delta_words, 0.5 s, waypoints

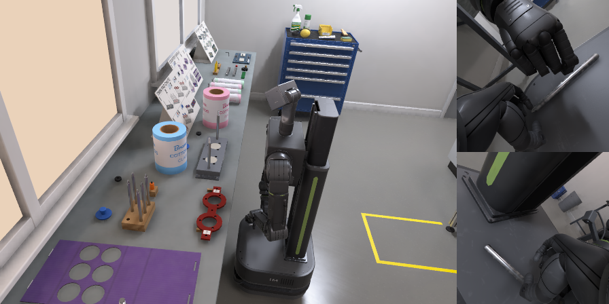R 303 1436 1477, -12 99 -2, 15 0 -99, 13, tips 14 22 91, 14 58 92, 5 37 63, -8 34 55, -18 33 50. L 224 1457 1432, 0 100 -1, 15 -1 -99, 13, tips 14 -22 91, 15 -58 92, 5 -37 62, -8 -34 56, -18 -33 50. Base. Camera 1735, 3 55 84, 100 -5 0

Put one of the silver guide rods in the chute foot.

R right 0 tipaway 0 open 1t500500500i500500500m500500501r500500500l501500500 L left 4 down 3 away 33 tipaway 0 close 1t500500499i500500500m500500500r500501499l500500499 B500500500
